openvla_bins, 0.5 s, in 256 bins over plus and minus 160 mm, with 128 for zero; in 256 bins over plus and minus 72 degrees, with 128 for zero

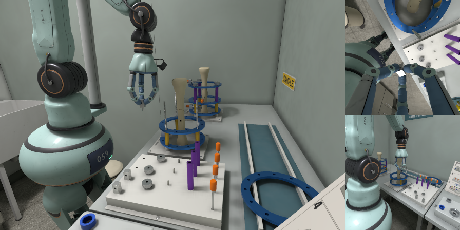R -100 -49 630, -6 97 25, 29 26 -92, 12, tips 0 -16 146, 10 5 145, -13 7 146. Base. Camera 349, -6 -94 -33

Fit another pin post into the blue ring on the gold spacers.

166 60 176 127 124 127 0 128 128 128 128 128 128 128 128 128 128 128 128
